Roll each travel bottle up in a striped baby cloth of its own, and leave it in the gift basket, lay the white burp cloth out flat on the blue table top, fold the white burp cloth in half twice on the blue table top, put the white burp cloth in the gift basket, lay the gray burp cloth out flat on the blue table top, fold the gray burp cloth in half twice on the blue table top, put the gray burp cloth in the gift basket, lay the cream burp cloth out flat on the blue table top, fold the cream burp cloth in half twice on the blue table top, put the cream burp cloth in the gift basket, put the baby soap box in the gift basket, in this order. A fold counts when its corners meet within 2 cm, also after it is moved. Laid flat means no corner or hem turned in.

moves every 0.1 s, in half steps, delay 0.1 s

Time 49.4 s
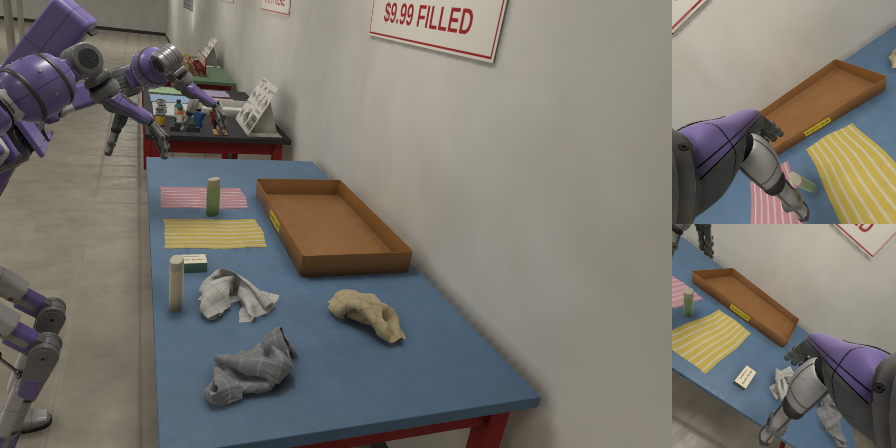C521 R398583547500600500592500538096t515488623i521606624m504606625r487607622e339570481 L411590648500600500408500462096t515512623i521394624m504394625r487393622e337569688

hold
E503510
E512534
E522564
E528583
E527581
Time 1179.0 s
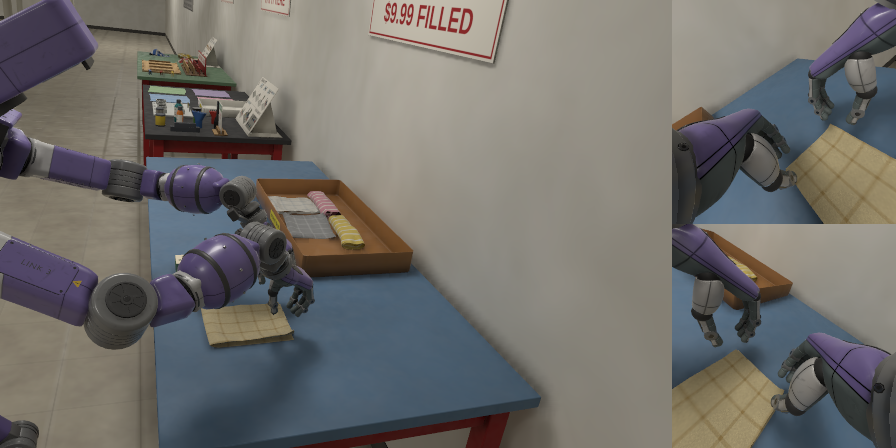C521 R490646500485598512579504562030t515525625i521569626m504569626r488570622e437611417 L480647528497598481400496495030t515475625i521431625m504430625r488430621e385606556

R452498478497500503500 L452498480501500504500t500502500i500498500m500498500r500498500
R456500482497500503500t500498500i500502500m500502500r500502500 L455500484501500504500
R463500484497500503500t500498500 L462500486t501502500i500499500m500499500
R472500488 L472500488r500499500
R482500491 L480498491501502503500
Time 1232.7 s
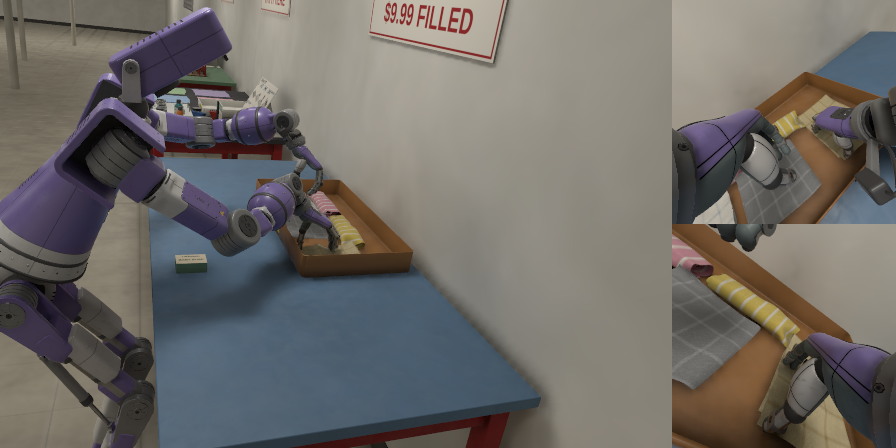C521 R507661619502600501595497530087t515496624i521598626m504598625r487596621e459623538 L492627646487597478401486496022t515472625i521434625m504434625r487434622e403598667

R495504496t500506501i500498500m500499500r500496500
R495504496t501515502i500493502m500495501
Rt501521501i500489502m500493501
R498506499m500494500
Rm500496500r500498500
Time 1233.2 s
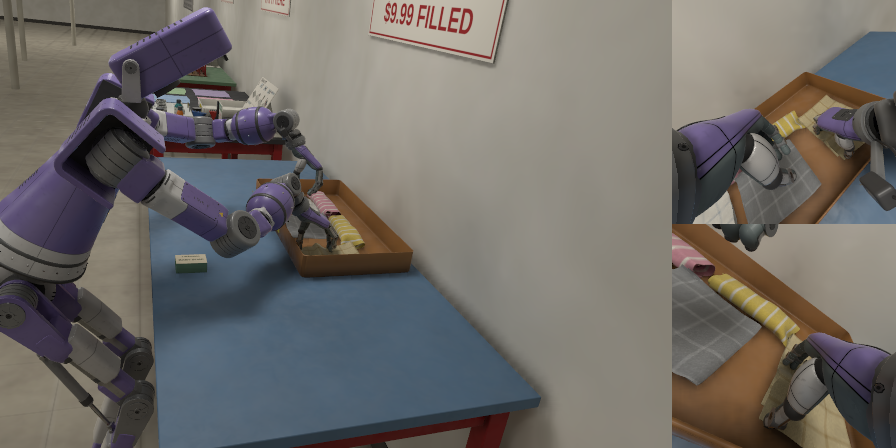C521 R505661618502600501595497530068t515510626i521592626m504594626r487593621e459624538 L492627646487597478401486496022t515472625i521434625m504434625r487434622e403598667

Rt500503500i500495500m500495500r500494500
Rt500500499i500495499m500495500r500493500
Rt500498499r500494500
Ri500497500m500496500r500495500
Ri500496500m500496500r500495500
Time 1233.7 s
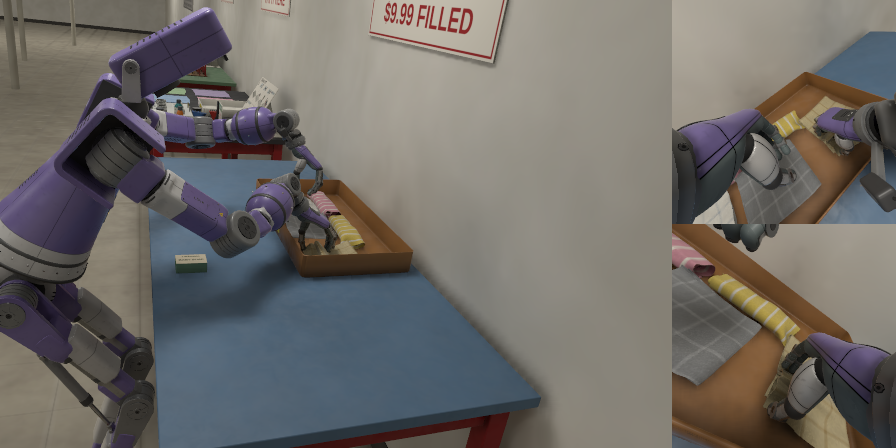C521 R505661618503600501595497530059t515514624i521588625m504588625r487585621e459624538 L492627646487597478401486496022t515472625i521434625m504434625r487434622e403598667

Ri500497500
hold
Ri500498500m500497500r500498500
R501498498
R501486498
R504476501r500499500
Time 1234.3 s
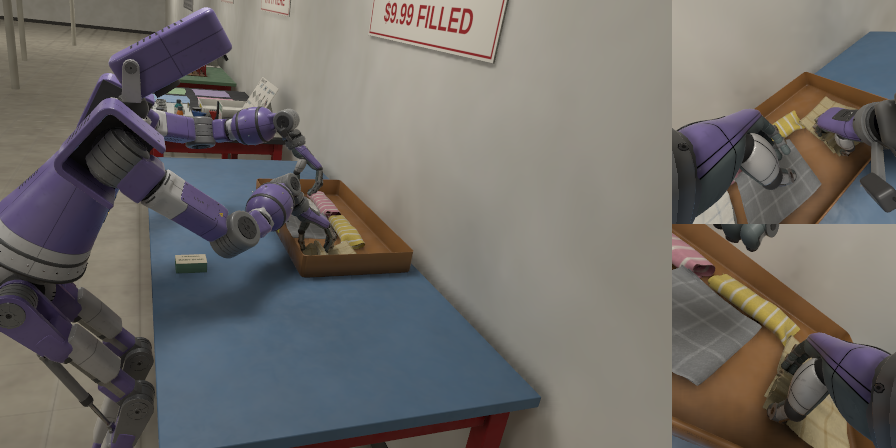C521 R505661618503600501595497530057t516513624i521585625m504585625r487580621e459624538 L492628646487597478401486496022t515472625i521434625m504434625r487434622e403598667

R509474503i500499500r500499500
R512482507
R514490507t499499500r500502500e510478508
R514494507t499497500r500504500e513478505
R513498505r500505500e512482502
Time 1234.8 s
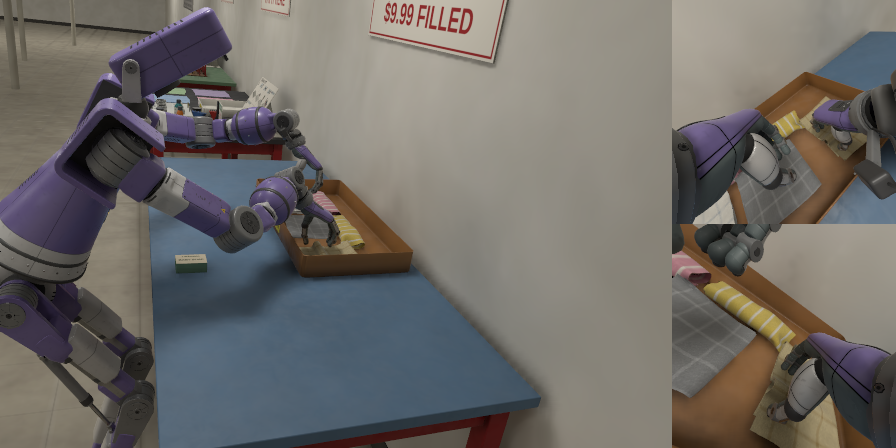C521 R509656619502600501595498530057t515512624i521584625m504584625r487581621e461619540 L492627646487597478401486496022t515472625i521434625m504434625r487434622e403598667

R508500503t500498500e508490501
hold
hold
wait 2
R498506499
R498510499
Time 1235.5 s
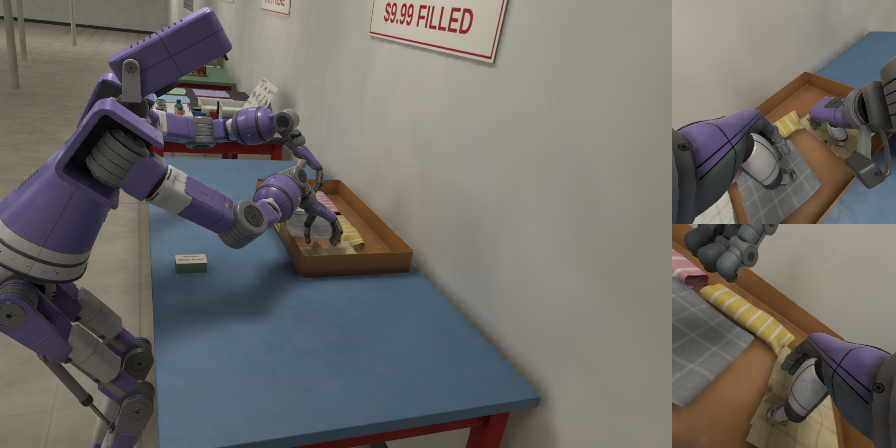C521 R510656620502600501595498530058t515510624i521584625m504584625r487584621e462618540 L492627646487597478401486496022t515472625i521434625m504434625r487434622e403598667

R496512499
R496512499499500502500
R496514501
R497512501
R497508501
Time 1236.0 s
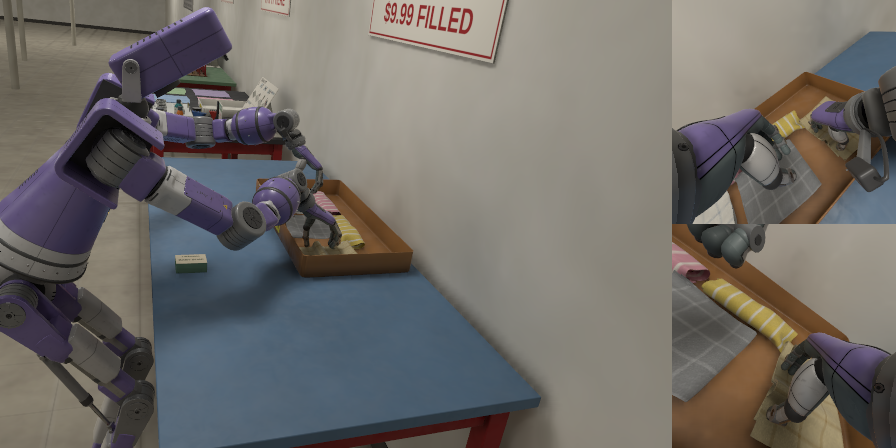C521 R509659620501600501595499530058t515510624i521584625m504584625r487584621e461619540 L492627646487597478401486496022t515472625i521434625m504434625r487434622e403598667

hold
hold
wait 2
R500502500
R500504500
hold
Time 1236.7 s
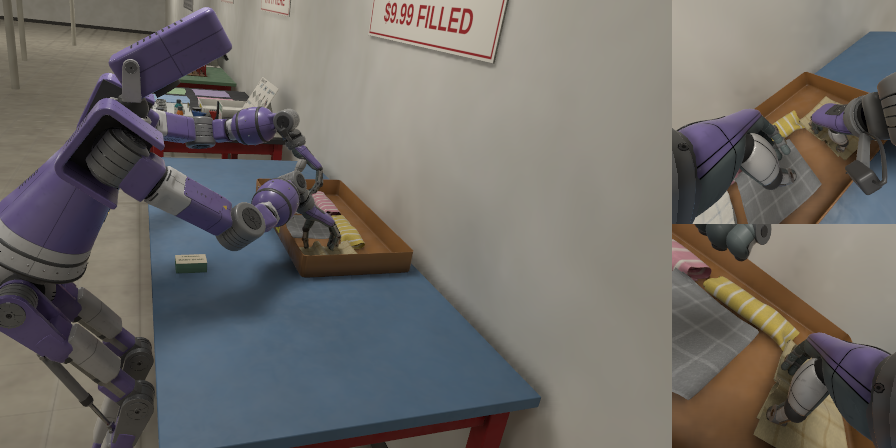C521 R508660620501600501595499530058t515510624i521584625m504584625r487584621e461620540 L492627646487597478401486496022t515472625i521434625m504434625r487434622e403598667

R500504500
hold
hold
R500504500
hold
hold
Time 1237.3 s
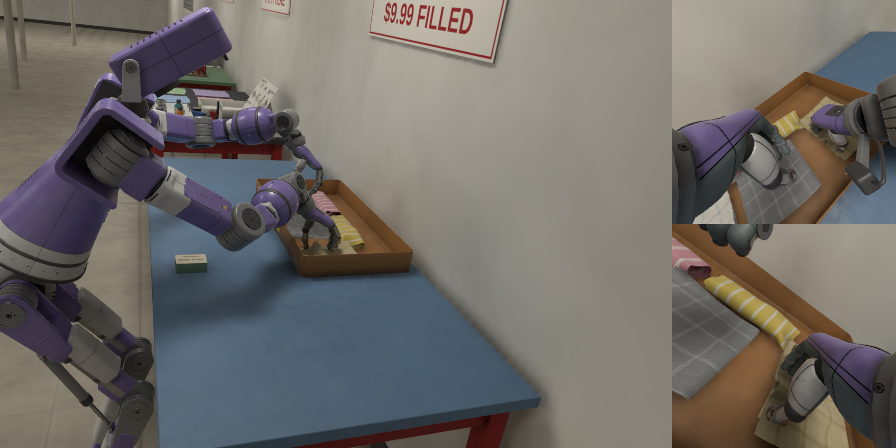C521 R508661620501600501595498530058t515510624i521584625m504583625r487584621e461620540 L492627646487597478401486496022t515472625i521434625m504434625r487434622e403598667

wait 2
Rt500497500i501502500m500503500r500502500
R498504499
Rt500495500i501505500m499505500r500504500
R499506497t501495500i500504500m499504500
R499506497t501493500i500506500m500506500r500504500
hold
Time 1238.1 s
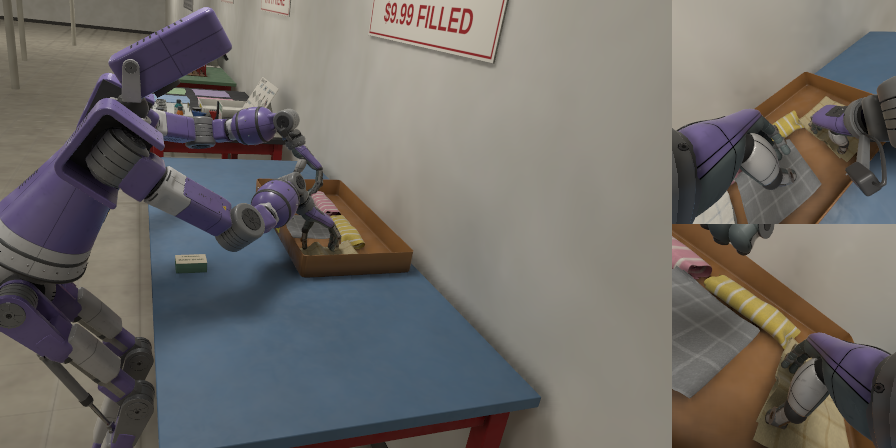C521 R508661620501600501595499530071t515504624i521590625m504591625r487589621e461620540 L492627646487597478401486496022t515472625i521434625m504434625r487434622e403598667

Rt500495500
hold
Rt500505500i500498500m500499500r500496500
Rt500513500i499494500m500496500
Rt501520500i499490501m500494500
Ri500491500m500494500r500497500
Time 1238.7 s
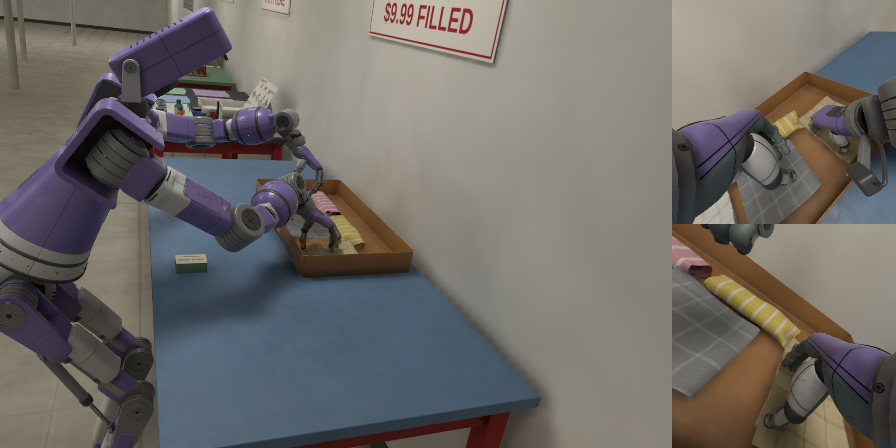C521 R508661620501600501595499530066t515508624i521588625m504589625r487587621e461620539 L492627646487597478401486496022t515472625i521434625m504434625r487434622e403598667

Rt501510500i500493500m500495500r500495500
Rt500504499i500495499m500495500r500493500
Ri500496500m500495500r500492500
Ri500497500m500496500r500493500
Rm500497500
